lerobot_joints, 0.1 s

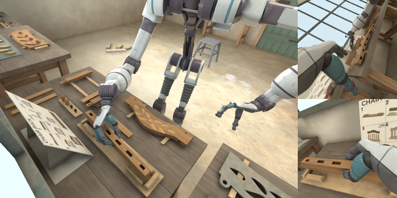R joints 30 16 -17 98 31 -50 47, 737 -65 795, 16 70 -70, 97 -25 -3, 27, tips 23 33 153, 34 81 155, 9 81 154. L joints 48 94 -109 115 53 58 -41, 299 411 806, 73 -24 -64, -26 78 -58, 119, tips 21 14 152, 33 -129 154, 9 -130 154. Torso joints 509. Base. Camera 1083 277 1465, -69 -33 -65, -49 87 7
{"right_j1.pos": 29.8, "right_j2.pos": 16.2, "right_j3.pos": -16.9, "right_j4.pos": 98.0, "right_j5.pos": 30.8, "right_j6.pos": -49.6, "right_j7.pos": 47.0, "right_grip.pos": 23, "right_thumb_x.pos": 22.8, "right_thumb_y.pos": 32.8, "right_thumb_z.pos": 153.3, "right_index_x.pos": 33.9, "right_index_y.pos": 80.5, "right_index_z.pos": 154.8, "right_middle_x.pos": 9.2, "right_middle_y.pos": 80.5, "right_middle_z.pos": 154.0, "left_j1.pos": 48.3, "left_j2.pos": 93.8, "left_j3.pos": -108.5, "left_j4.pos": 114.7, "left_j5.pos": 52.7, "left_j6.pos": 58.5, "left_j7.pos": -40.8, "left_grip.pos": 100, "left_thumb_x.pos": 21.4, "left_thumb_y.pos": 13.7, "left_thumb_z.pos": 151.9, "left_index_x.pos": 33.2, "left_index_y.pos": -129.5, "left_index_z.pos": 153.7, "left_middle_x.pos": 8.9, "left_middle_y.pos": -130.1, "left_middle_z.pos": 154.5, "t1.pos": 508.6, "forward.pos": 0.0, "left.pos": 0.0, "turn_left.pos": 0.0}

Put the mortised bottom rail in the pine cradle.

{"right_j1.pos": 29.8, "right_j2.pos": 17.3, "right_j3.pos": -17.7, "right_j4.pos": 97.9, "right_j5.pos": 32.7, "right_j6.pos": -48.1, "right_j7.pos": 44.8, "right_grip.pos": 10, "right_thumb_x.pos": 27.9, "right_thumb_y.pos": 71.8, "right_thumb_z.pos": 138.3, "right_index_x.pos": 31.0, "right_index_y.pos": 59.3, "right_index_z.pos": 147.8, "right_middle_x.pos": 7.9, "right_middle_y.pos": 63.4, "right_middle_z.pos": 146.4, "left_j1.pos": 48.3, "left_j2.pos": 93.8, "left_j3.pos": -108.6, "left_j4.pos": 114.7, "left_j5.pos": 52.7, "left_j6.pos": 58.5, "left_j7.pos": -40.9, "left_grip.pos": 100, "left_thumb_x.pos": 21.3, "left_thumb_y.pos": 13.5, "left_thumb_z.pos": 151.9, "left_index_x.pos": 32.4, "left_index_y.pos": -129.6, "left_index_z.pos": 153.6, "left_middle_x.pos": 8.4, "left_middle_y.pos": -130.1, "left_middle_z.pos": 154.5, "t1.pos": 508.8, "forward.pos": -0.1, "left.pos": 0.0, "turn_left.pos": 0.0}
